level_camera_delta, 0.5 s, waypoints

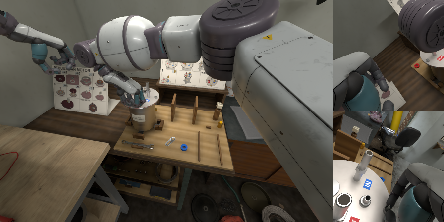R -147 348 452, 0 100 1, 93 1 -37, 1, tips 22 40 134, 28 67 135, 9 56 78. L -410 202 487, -1 100 0, -38 0 -93, 11, tips 24 -36 133, 26 -80 135, 9 -54 93. Base. Head 11 40. Camera 574, 0 64 77, 100 0 0

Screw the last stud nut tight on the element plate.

R499500500500510500499t507517491i503486492m500500500 L500501501500500500499t500500500i500500500m500500500 B500500500
